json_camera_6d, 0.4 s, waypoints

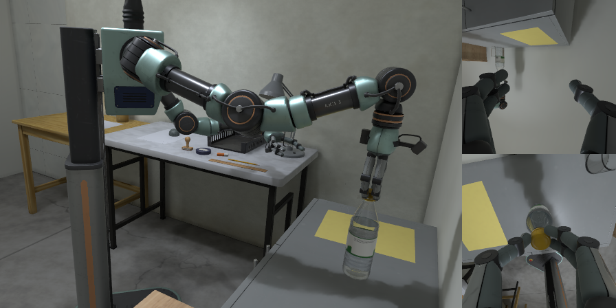R 319 81 788, -6 95 30, -56 21 -80, 20, tips 0 -19 144, 12 15 146, -12 22 146. L 240 -17 1399, 54 51 -67, 82 -12 56, 90, tips 0 54 146, 12 -53 147, -12 -52 147. Camera 1342, 5 -96 -29
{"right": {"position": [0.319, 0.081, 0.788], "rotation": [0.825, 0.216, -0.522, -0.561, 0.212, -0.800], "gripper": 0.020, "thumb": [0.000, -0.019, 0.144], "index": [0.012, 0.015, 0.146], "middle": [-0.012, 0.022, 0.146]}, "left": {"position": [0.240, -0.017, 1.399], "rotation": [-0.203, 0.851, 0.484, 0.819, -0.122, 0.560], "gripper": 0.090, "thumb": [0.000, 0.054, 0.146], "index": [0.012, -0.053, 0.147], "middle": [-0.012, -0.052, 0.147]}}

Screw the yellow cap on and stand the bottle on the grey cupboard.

{"right": {"position": [0.275, 0.108, 0.703], "rotation": [0.746, 0.246, -0.619, -0.663, 0.185, -0.725], "gripper": 0.005, "thumb": [0.000, -0.001, 0.137], "index": [0.012, 0.007, 0.143], "middle": [-0.012, 0.002, 0.139]}, "left": {"position": [0.240, -0.017, 1.399], "rotation": [-0.203, 0.852, 0.482, 0.819, -0.122, 0.560], "gripper": 0.091, "thumb": [0.000, 0.055, 0.146], "index": [0.012, -0.053, 0.147], "middle": [-0.012, -0.053, 0.147]}}
